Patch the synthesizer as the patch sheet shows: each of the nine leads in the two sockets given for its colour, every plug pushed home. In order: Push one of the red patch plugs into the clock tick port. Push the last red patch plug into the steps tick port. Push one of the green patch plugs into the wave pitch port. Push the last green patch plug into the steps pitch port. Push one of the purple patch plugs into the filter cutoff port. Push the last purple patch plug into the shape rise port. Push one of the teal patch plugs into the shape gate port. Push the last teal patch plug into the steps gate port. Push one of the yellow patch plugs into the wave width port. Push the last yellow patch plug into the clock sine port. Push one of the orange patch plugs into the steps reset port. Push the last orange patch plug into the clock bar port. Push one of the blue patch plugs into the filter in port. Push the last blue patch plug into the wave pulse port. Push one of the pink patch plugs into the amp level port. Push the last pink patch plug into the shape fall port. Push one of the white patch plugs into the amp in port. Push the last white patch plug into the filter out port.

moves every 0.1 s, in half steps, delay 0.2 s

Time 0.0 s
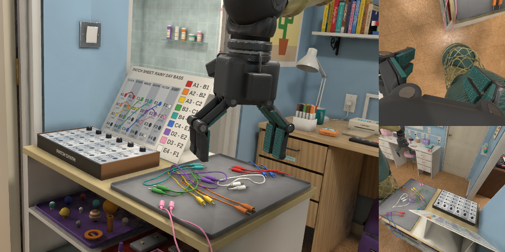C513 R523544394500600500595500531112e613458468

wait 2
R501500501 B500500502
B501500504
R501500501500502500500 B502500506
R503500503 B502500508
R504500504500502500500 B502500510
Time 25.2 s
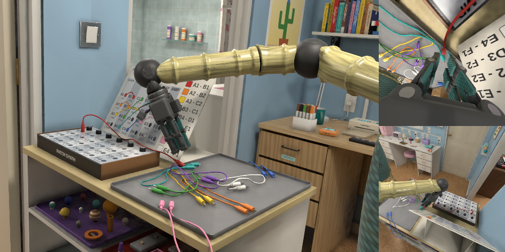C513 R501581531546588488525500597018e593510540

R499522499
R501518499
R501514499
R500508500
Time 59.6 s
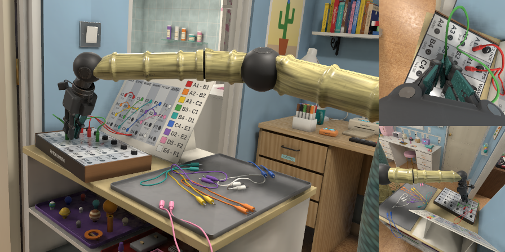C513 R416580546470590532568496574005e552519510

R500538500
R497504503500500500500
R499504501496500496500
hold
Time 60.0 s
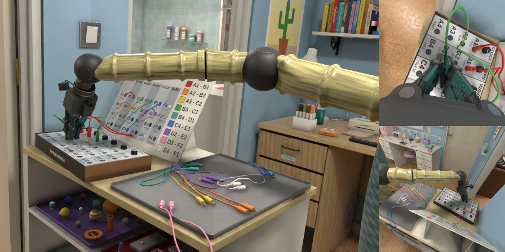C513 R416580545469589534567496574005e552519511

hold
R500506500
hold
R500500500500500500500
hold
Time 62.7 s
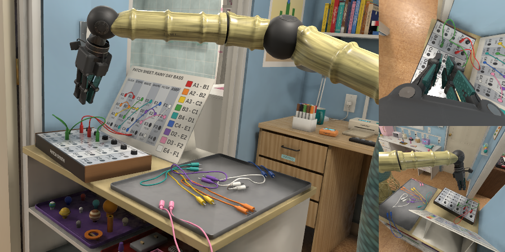C513 R428549535471590531567496574012e565497517

R566504464484542487500
R577514458477558483500
R576520459472566483500
R567520462469568486500
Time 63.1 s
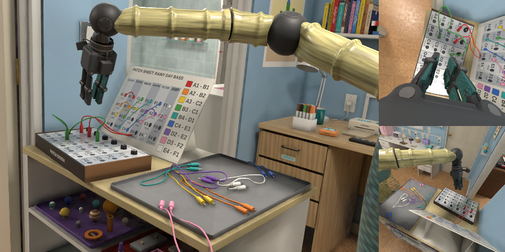C513 R437549531480594529579497561022e568494518

R559520468467568490500
R556520474467566493500
R555518478466566498500
R552518481467566502500
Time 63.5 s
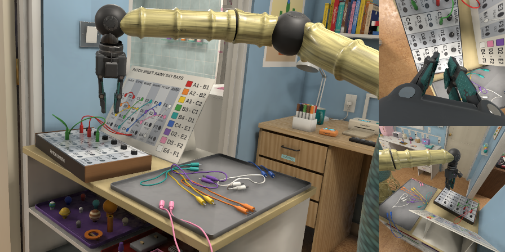C513 R451553523499599513598499517022e571495522

R552518484466566506500
R554518485468566510500
R555516487469568515500
R558516487471568519500
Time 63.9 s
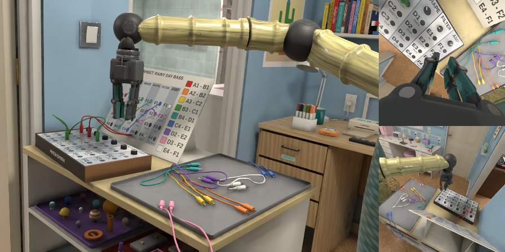C513 R462557518498599490595499470022e583499532

R562518488473568522500
R565520488476570524500
R566518486479568527500
R565518485483564528500
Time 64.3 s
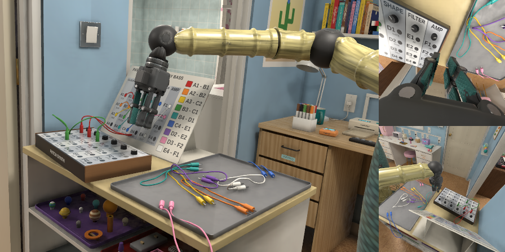C513 R475561515476594476569500428022e607502544

R562518485489558528500
R558516484493550524500e591486507
R552514484496544521500e572500506
R552518484497544520500e562516508
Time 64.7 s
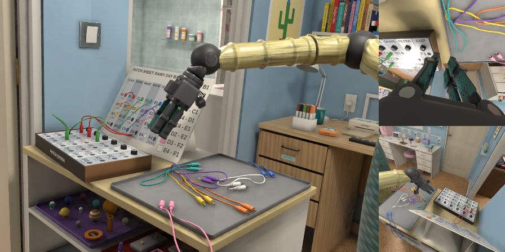C513 R488565513447584485528500404022e634501550

R554518482499544521500e554526508
R555520481500544520500e540536508
R561524475504546521500e533550512
R568528474506550523500
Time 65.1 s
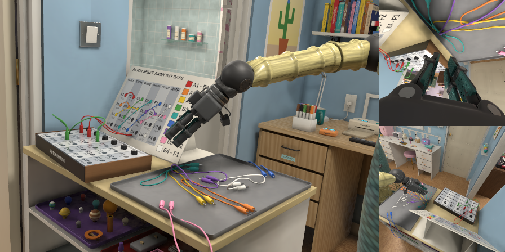C513 R500569509432574503495500400022e648503551

R572534472507550524500
R573550471512550522500
R563554472510542518500
R538544481507524510500
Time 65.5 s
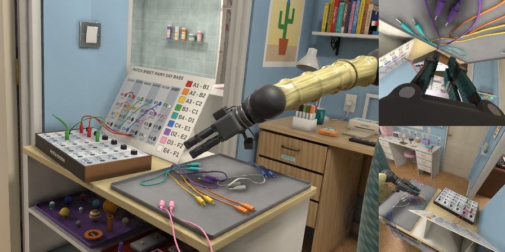C513 R514575504427561531461500408022e652515554

R520530491503510503500
R506516497
R500506500501502499500
hold
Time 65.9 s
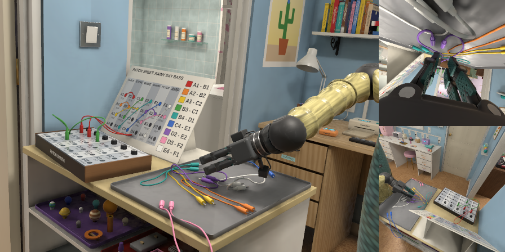C513 R524583500429553547444499417022e647525555

hold
R506512506500498500494
R510522510500496500500
R509524508
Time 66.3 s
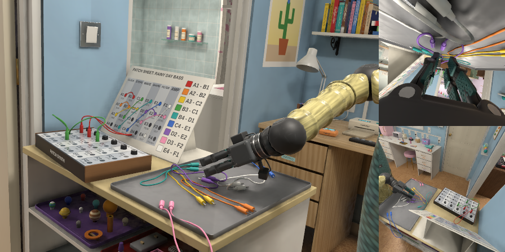C513 R524584500430553548443500418022e646526555

R503520503
R499518499
R499516499
R500512500
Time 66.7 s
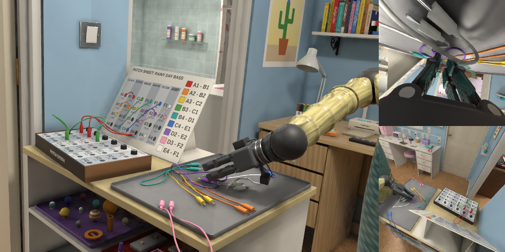C513 R525589501429553547445500417016e649528555

R500506500
hold
hold
R499502499500500500484
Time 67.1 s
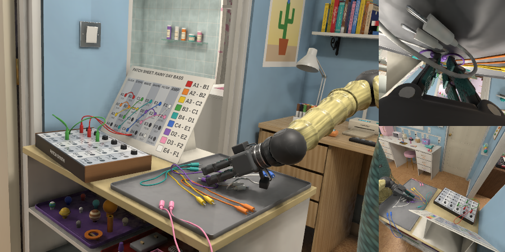C513 R525591501429553547445500417016e649530555

hold
hold
hold
hold
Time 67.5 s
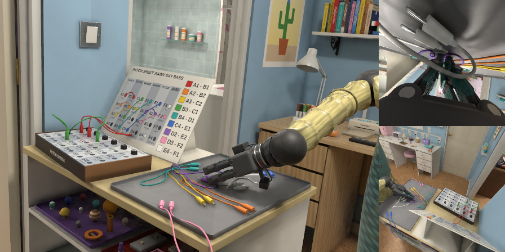C513 R525591501429553547445500417006e649530555

hold
R496474501497496497500
R487448504494488492500e525454497
R476430507491476480500e537426494
R463424512487466473500
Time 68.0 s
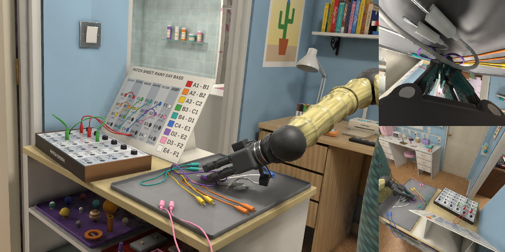C513 R525588501429554545447500415006e650529555

R452434512487460470500
R446452512488458469500
R442466513490458468500
R438478512493456465500e446438487
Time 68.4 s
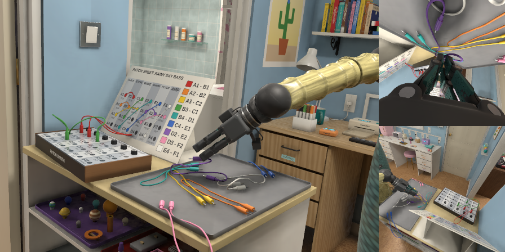C513 R516574504433570523469501405006e655511553

R434484514495454465500e423456487
R429492512500452460500e401472487
R428496508505448458500e380484483
R427498504509444456500e360492475
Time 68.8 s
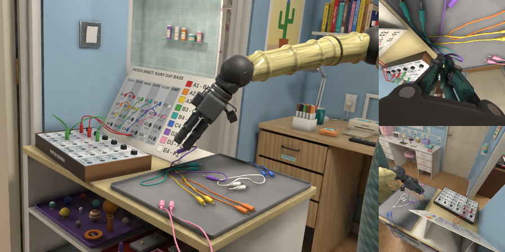C513 R503570507450587500502501400006e644497549

R427498504514442455500
R428500502519440455500
R431502502525440457500
R432502504532440461500
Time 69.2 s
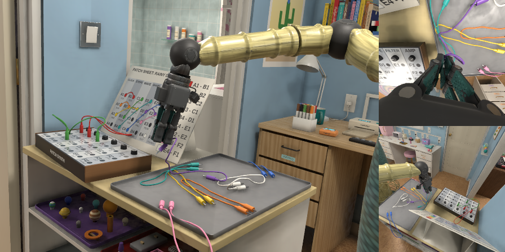C513 R487570509484598492543500410005e615495544

R436502505535442467500
R438502506536444471500
R436504511541446475500
R431502514541448481500
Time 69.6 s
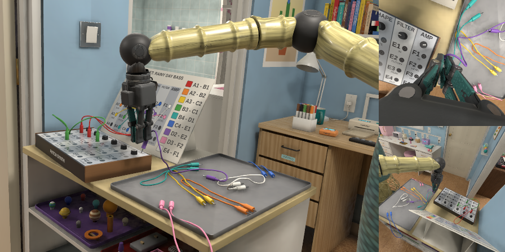C513 R473570510511599512578499437005e585492530

R421500518541450484500
R417506522535458490500
R418514524525472494500
R435522521514484500500
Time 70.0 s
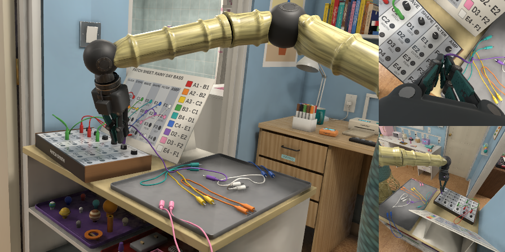C513 R455571513514588545596499472005e560490510

R462522513
R483518509
hold
hold
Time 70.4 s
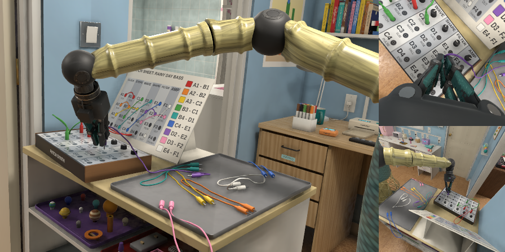C513 R445575516512585551598499479005e553495504

R501498501503500500500
hold
R500502500
R504506501
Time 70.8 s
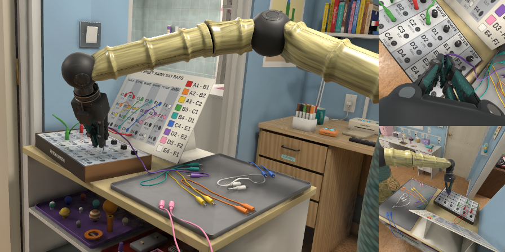C513 R445575516511585552598500479005e553496504

R506508503503500500500
R504508501
R501510499
R500512500
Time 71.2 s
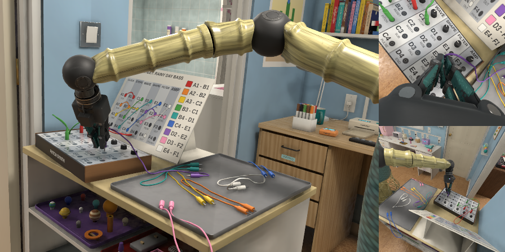C513 R446576517511584553598500479005e553496504

R500512500
R500512500
R500516500
R500518500
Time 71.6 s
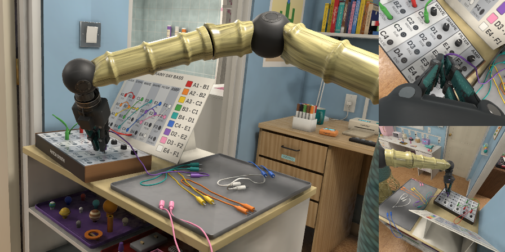C513 R446578517511584553598500479005e553497504

R500518500
R501520501
R501524501
R501526501
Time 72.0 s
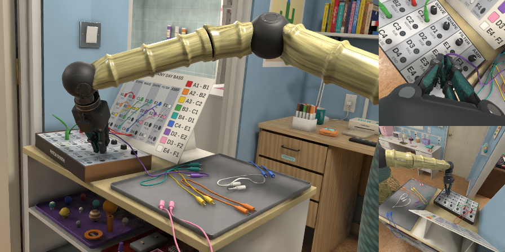C513 R446580517511583554598501479005e552497504

R500524500
R500530500
R500534500
R499504501500500500500
